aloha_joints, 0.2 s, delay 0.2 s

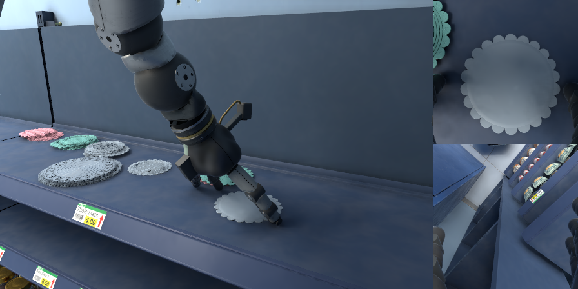R joints 159 -1 -115 85 -76 71 78, 409 36 1380, 0 0 -100, 0 100 0, 126, tips 0 -75 145, 23 74 147, 0 74 147, -23 74 147. L joints 156 -11 120 143 41 -1 -108, 404 457 1165, 51 18 -84, 34 -94 0, 124, tips 0 71 145, 23 -103 129, 0 -71 146, -23 -103 129. Torso joints 798. Camera 239 -9 1406, 24 93 -29, 97 -26 -1
[2.725, -0.186, 2.094, 2.492, 0.723, -0.013, -1.886, 0.99, 0.000, 0.071, 0.145, 0.023, -0.103, 0.129, 0.000, -0.071, 0.146, -0.023, -0.103, 0.129, 2.771, -0.017, -2.002, 1.477, -1.332, 1.232, 1.364, 1.00, 0.000, -0.075, 0.145, 0.023, 0.074, 0.147, 0.000, 0.074, 0.147, -0.023, 0.074, 0.147, 0.798]

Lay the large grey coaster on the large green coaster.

[2.712, -0.187, 2.103, 2.492, 0.716, -0.022, -1.880, 0.75, 0.000, 0.058, 0.145, 0.023, -0.102, 0.130, 0.000, -0.053, 0.146, -0.023, -0.103, 0.128, 2.773, -0.023, -2.006, 1.471, -1.333, 1.237, 1.360, 1.00, 0.000, -0.075, 0.145, 0.023, 0.074, 0.147, 0.000, 0.074, 0.147, -0.023, 0.074, 0.147, 0.797]
